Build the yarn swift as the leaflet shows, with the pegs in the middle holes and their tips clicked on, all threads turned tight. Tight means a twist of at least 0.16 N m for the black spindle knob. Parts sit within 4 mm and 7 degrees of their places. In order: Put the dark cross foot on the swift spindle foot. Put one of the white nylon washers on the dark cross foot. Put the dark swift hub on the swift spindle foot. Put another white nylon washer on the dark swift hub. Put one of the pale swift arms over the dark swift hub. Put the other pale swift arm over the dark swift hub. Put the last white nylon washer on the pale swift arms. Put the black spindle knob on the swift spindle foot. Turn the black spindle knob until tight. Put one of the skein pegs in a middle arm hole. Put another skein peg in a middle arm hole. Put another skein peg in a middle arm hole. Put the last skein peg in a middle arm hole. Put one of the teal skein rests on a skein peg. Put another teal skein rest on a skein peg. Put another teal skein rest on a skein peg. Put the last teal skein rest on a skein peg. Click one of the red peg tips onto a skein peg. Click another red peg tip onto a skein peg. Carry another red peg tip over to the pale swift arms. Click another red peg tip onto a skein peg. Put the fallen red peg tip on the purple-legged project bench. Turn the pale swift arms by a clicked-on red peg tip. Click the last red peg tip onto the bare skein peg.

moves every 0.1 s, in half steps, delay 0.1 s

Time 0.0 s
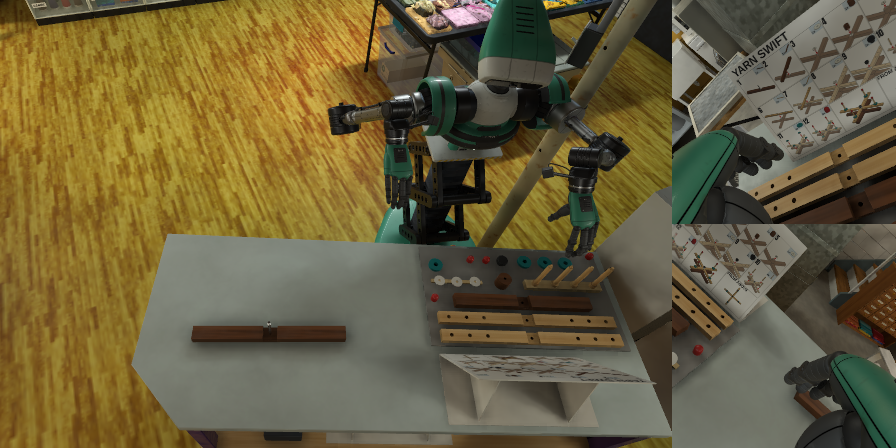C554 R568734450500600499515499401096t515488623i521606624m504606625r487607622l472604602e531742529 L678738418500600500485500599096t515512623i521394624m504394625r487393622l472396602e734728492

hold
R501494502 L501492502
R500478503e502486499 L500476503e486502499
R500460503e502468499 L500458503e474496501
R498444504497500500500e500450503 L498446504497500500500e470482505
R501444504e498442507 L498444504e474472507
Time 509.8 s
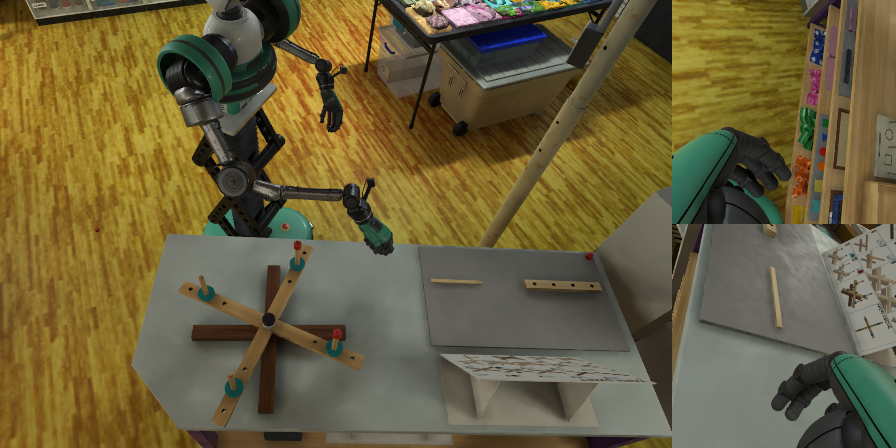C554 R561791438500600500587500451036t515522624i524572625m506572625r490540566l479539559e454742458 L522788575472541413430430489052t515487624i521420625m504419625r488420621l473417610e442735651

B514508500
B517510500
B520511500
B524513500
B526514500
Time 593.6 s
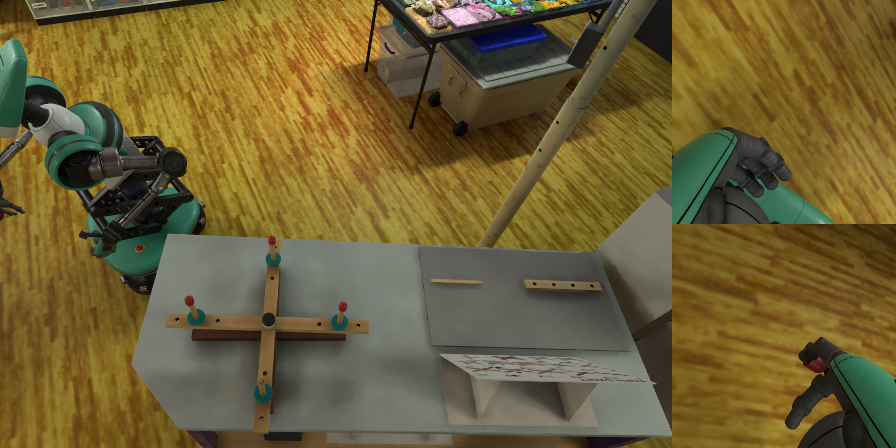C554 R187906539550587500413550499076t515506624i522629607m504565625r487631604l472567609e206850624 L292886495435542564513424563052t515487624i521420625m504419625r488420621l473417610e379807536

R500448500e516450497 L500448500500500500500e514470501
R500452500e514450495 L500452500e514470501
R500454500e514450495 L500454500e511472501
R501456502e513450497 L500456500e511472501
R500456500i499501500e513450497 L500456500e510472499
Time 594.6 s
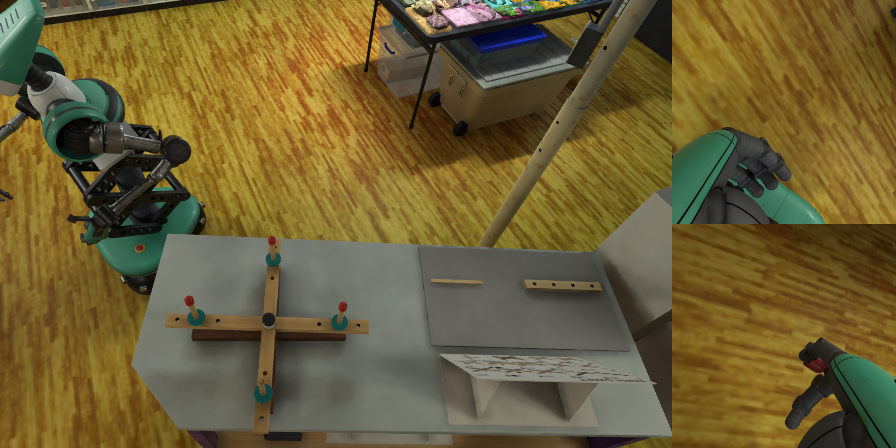C554 R187881539549587499413549499076t515506624i522630607m504565625r487631604l472567609e214822621 L292860495435542564513424563052t515487624i521420625m504419625r488420621l473417610e385791536

R501460502e512454495 L500460500e507470499
R501460502e510454496 L498460501e506472498
R500458500e510454496 L500458500e506470500
R500458500e509454495 L502458499e506470500
R500460500e509454495 L500458500e504470499
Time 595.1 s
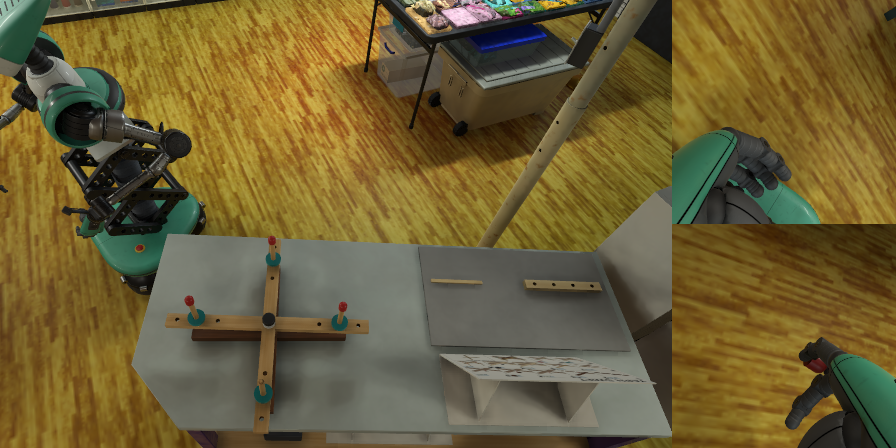C554 R187871539549587500413549499076t515506624i522630607m504565625r487631604l472567609e216812621 L292850495435542564513424563052t515487624i521420625m504419625r488420621l473417610e386785536

R500456500e509454495 L500456500e506468500
R500456500e509454495 L500456500e506466500
R501456502e509454495 L500458500e504466499
R501460502e509454495 L500458500e503468500
R500456500e509454495 L500454500e504466502
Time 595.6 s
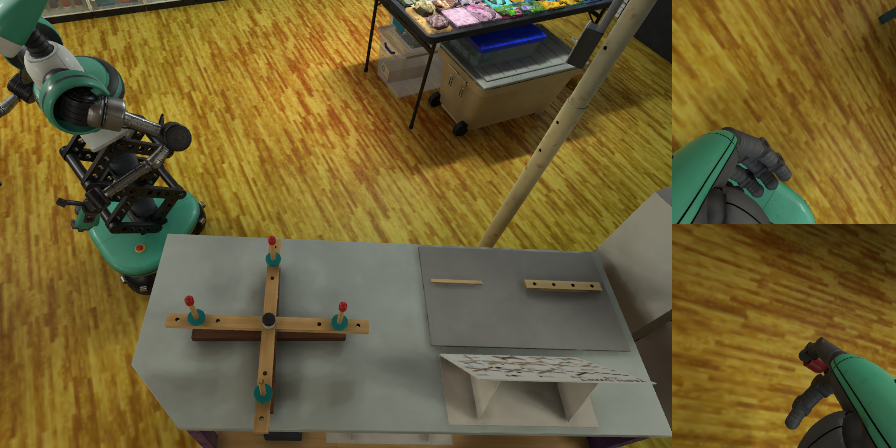C554 R187860539549587499413549499076t515506624i522630607m504565625r487631604l472567609e218801620 L292839495435542564513424563052t515487624i521420625m504419625r488420621l473417610e388777536

R500456500e509454495 L500456500e503466500
R500456500502500499500e509454495 L501456502e504464499
R501458502e507454496 L501458502e504464499
R500456500e507454496 L501456502e503464500
R500458500e509454498 L500458500e502466499
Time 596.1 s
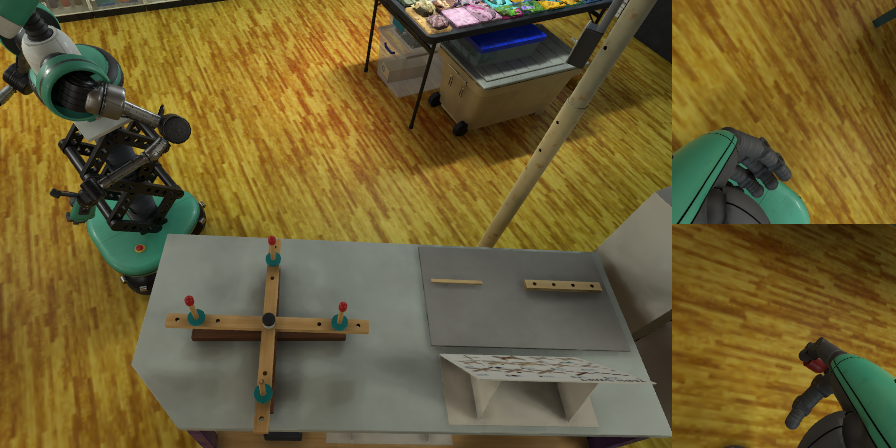C554 R187849540550587500413550499076t515506624i522630607m504565625r487631604l472567609e220789618 L293828495435542564513424563052t515487624i521420625m504419625r488420621l473417610e389768536

R500458500e507454496 L500458500e502466499
R501460502e509456498 L500458500e502464499
R500458500e507456496 L500458500e502464499
R500456500e507456496 L500456500e502464499
R500458500e507456496 L502458499e502464499
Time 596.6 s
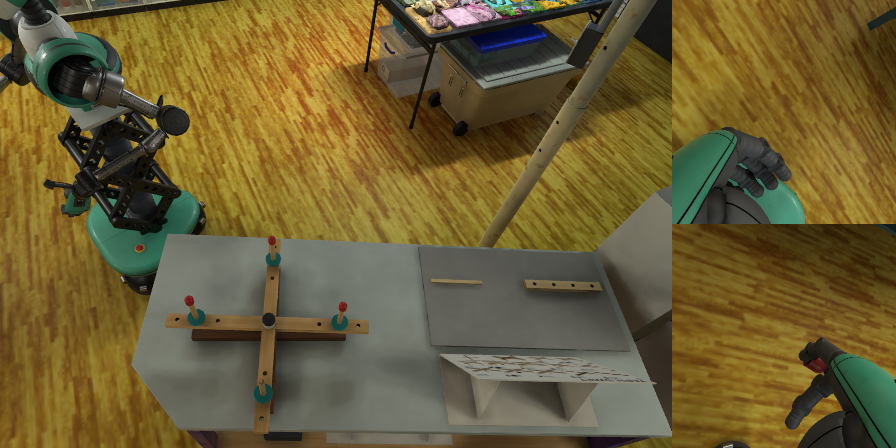C554 R187839540550587500413550499076t515506624i522630607m504565625r487631604l472567609e222777618 L292817495435542564513424563052t515487624i521420625m504419625r488420621l473417610e389758536

R501460502e507456496 L500458500502500499500e500462500
R501456502e507454496 L501456502e500460500
R500454500e507454496 L500452500e500458500
R500456500e508456493 L500454500e500458500
R500460500e509456495 L500458500e500460500
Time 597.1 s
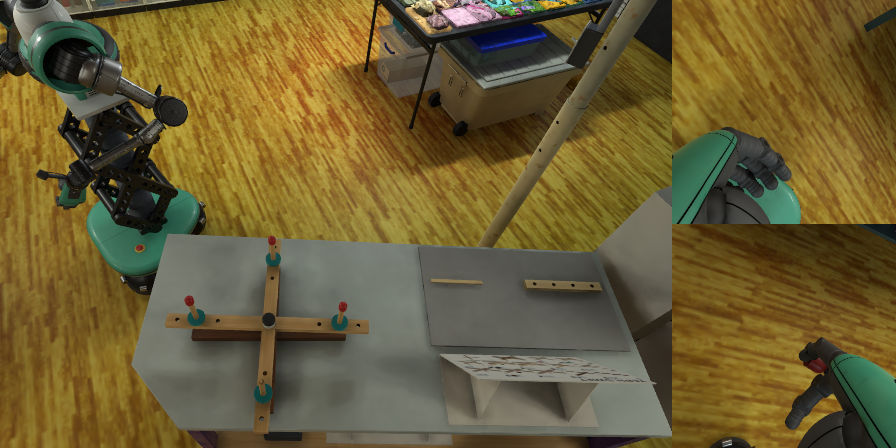C554 R187826540550587500413550499076t515506624i522630607m504565625r487631604l472567609e224764616 L293805495435542564513423563052t515487624i521420625m504419625r488420621l473417610e389746536

R500464500e508456493 L500464500e500460500
R500468500e508458493 L500470500e497462500
R503476500e508468493 L500476500e498470501
R501484502e507482496 L500482500e498482501
R501492502502500499500e505496496 L501490502
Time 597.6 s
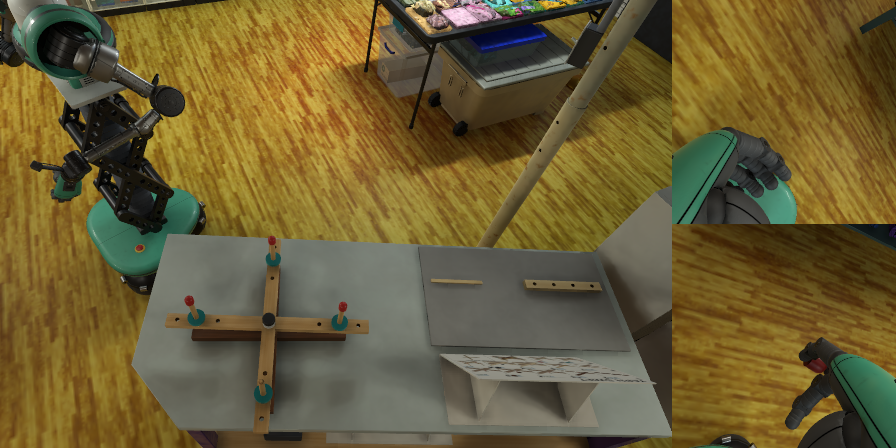C554 R188818540550587500413550499076t515506624i522630607m504565625r487631604l472567609e227755615 L293797495435541564513423563052t515487624i521420625m504419625r488420621l473417610e389738536

Re503502497
hold
hold
R510486496498492501500
R521476497500482503500
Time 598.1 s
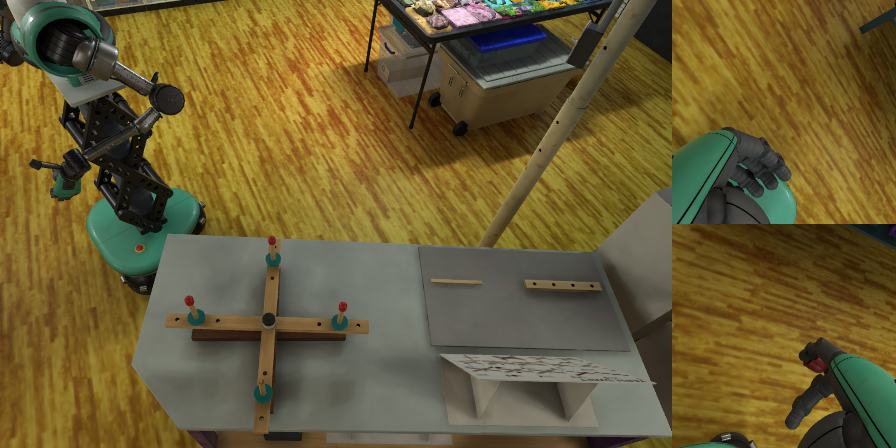C554 R188818540550587501413550499076t515506624i522630607m504565625r487631604l472567609e227755615 L293796495435542564513423563052t515487624i521420625m504419625r488420621l473417610e389738536

R533468495500474503500
R537464494500470503500
R539460493500466503500
R539460493498466504500
R539460493498466504500
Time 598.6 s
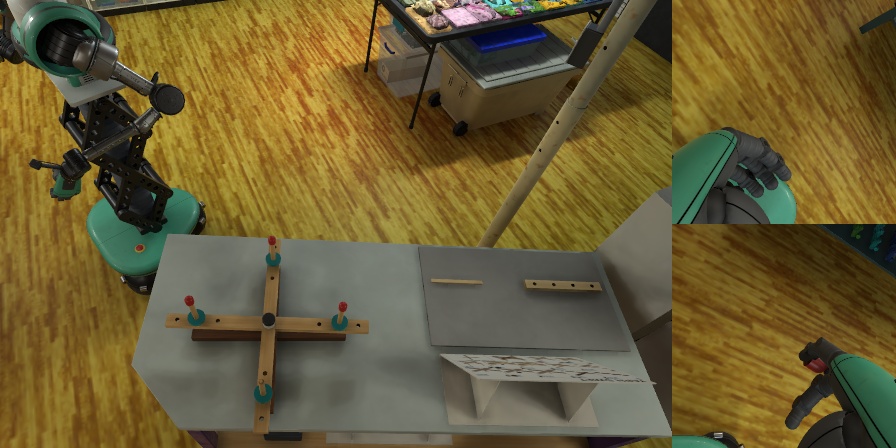C554 R196809539545588512415547477076t515506624i522630607m504565625r487631604l472567609e227755619 L293796495435542564513423563052t515487624i521420625m504419625r488420621l473417610e389738536

R537460494498466501500
R536458492498466501500
R533458492497466503500
R532460491498466504500
R530460492500466503500
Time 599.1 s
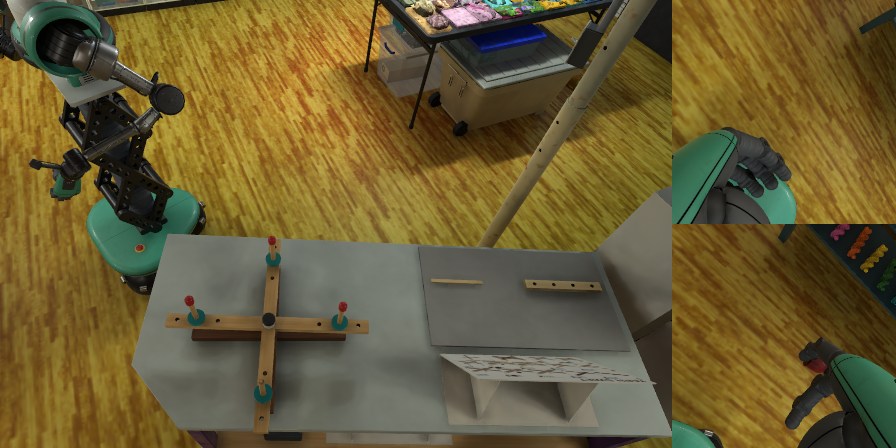C554 R205800538538590522423544454076t515506624i522630607m504565625r487631604l472567609e226754621 L293796495435542564513423563052t515487624i521420625m504419625r488420621l473417610e389738536

R530460492498466501500
R527460492497468503500i499499500
R526460490497468503500
R526460490497466503500
R525460489496466501500i500501500
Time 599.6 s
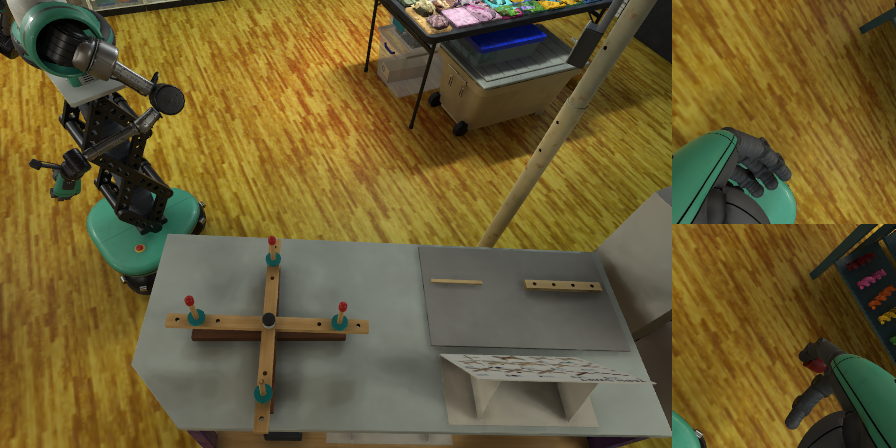C554 R212790536527591530438541433076t515506624i522629607m504565625r487631604l472567609e223752621 L293796495435542564513423563052t515487624i521420625m504419625r488420621l473417610e389738536

R523460487496466501500
R521462487497468500500
R519464488498470501500i499499500
R515472490497476500500
R511482491497484500500
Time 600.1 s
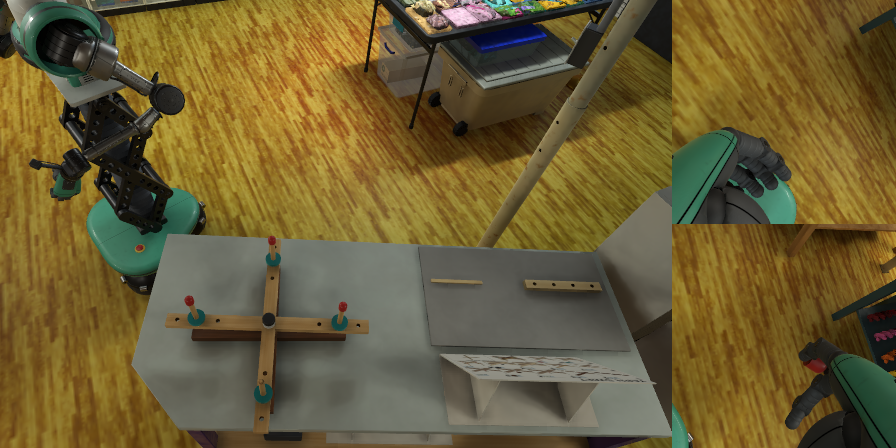C554 R217781533516593534460538417076t515506624i522630607m504565625r487631604l472567609e219750619 L293796495435542564513423563052t515487624i521420625m504419625r488420621l473417610e389738536

R505490496i499501500
hold
hold
R500500500i499499500
hold
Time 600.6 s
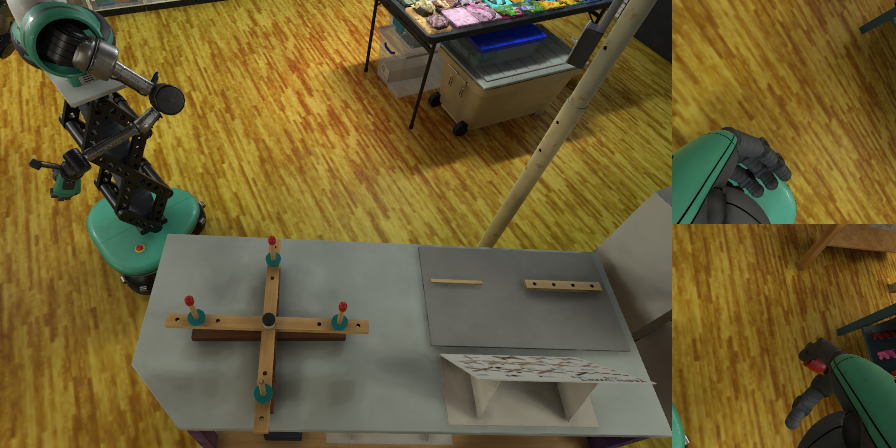C554 R218778532514593534466537413076t515506624i522630607m504565625r487631604l472567609e219750618 L293796495435542564513423563052t515487624i521420625m504419625r488420621l473417610e389738536

B498502501
Ri500501500 B495505503
B491509506
L504500499500500500500 B487513509
Ri499499500 B483516512
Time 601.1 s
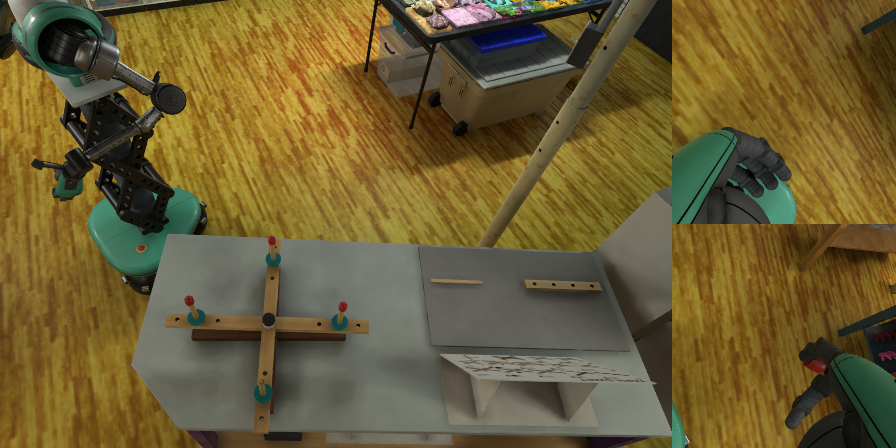C554 R222779531514593534467537413076t515506624i522630607m504565625r487631604l472567609e223750616 L297796495435542563512423563052t515487624i521420625m504419625r488420621l473417610e394738537

B480520514
B477523516
Ri499501499 B474526518
B471528520
Ri500501500 B468530521
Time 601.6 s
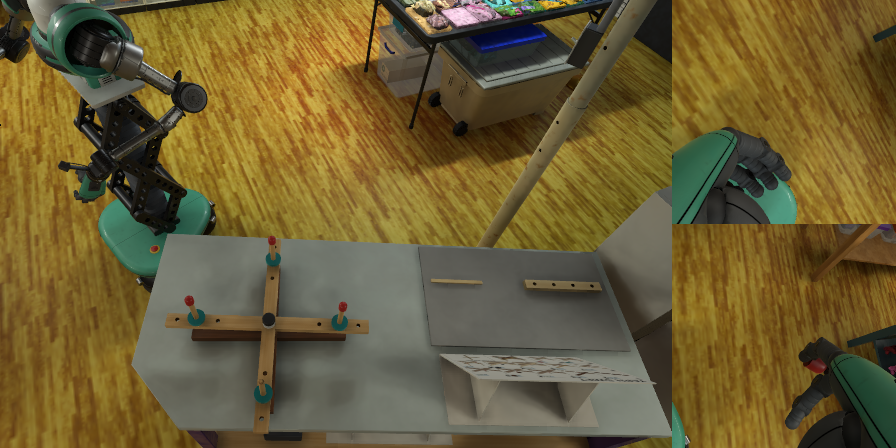C554 R240779526512593535472537411076t515506624i522629607m504565625r487631604l472567609e237750611 L317796494431542560508423563052t515487624i521420625m504419625r488420621l473417610e413738542

B466532522
Ri500499501 B464534524
B463535525
Ri499499500 B462536526
Ri499500500 B462537526
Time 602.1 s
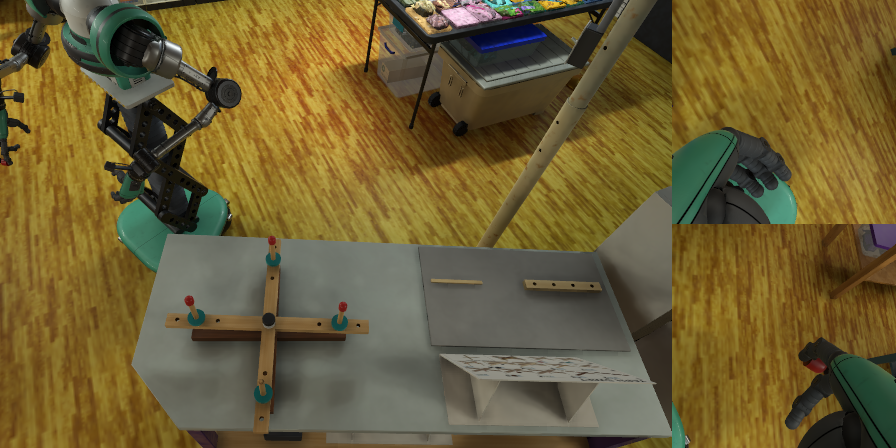C554 R266778521509593536479537410076t515506624i522629607m504565625r487631604l472567609e255750606 L345796495427542554503423564052t515487624i521420625m504419625r488420621l473417610e435738549

B462537526
B462536526
B463535525
B464535525
R498500501 B465534524
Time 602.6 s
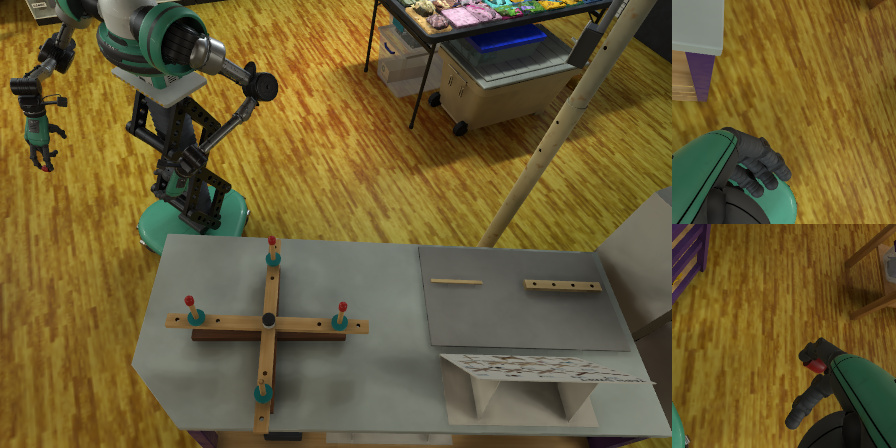C554 R302778517505593537488537408076t515506624i522630607m504565625r487631604l472567609e283750600 L383796499422542547497423564052t515487624i521420625m504419625r488420621l473417610e469738563

B467532523
B469530520
B472527519
B474524517
B478521515
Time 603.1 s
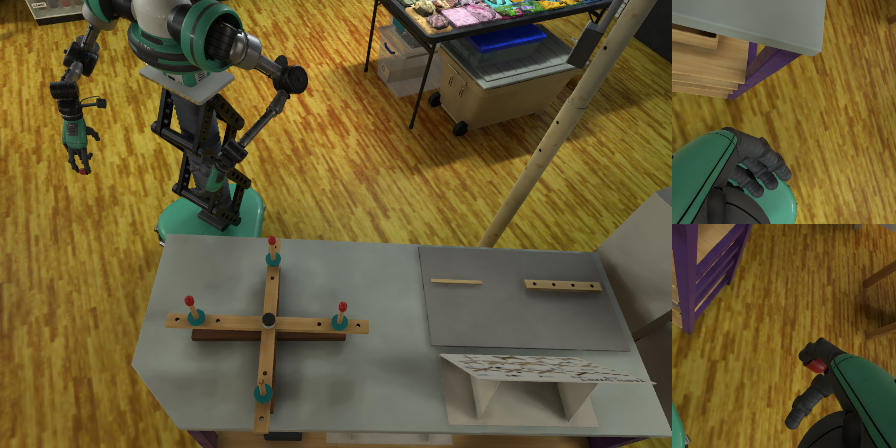C554 R326778516503593537494537407076t515506624i522630607m504565625r487631604l472567609e300750598 L408796504419542541493423563052t515487624i521420625m504419625r488420621l473417610e487738572

B481519513
B485515511
B489511508
B493507505
B496504502
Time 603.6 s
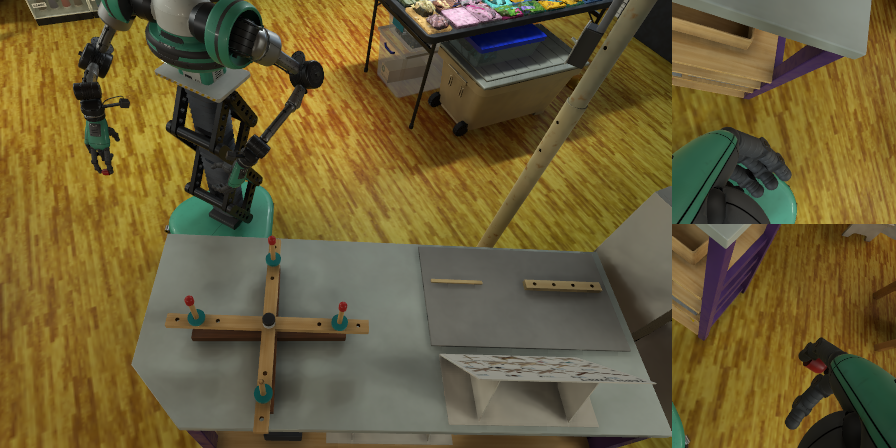C554 R342778517501593537498537407076t515506624i522630607m504565625r487631604l472567609e312750597 L425796508417542537490423563052t515487624i521420625m504419625r488420621l473417610e500738580

B498503502
B499505503
B498510507
B497516510
B495522514
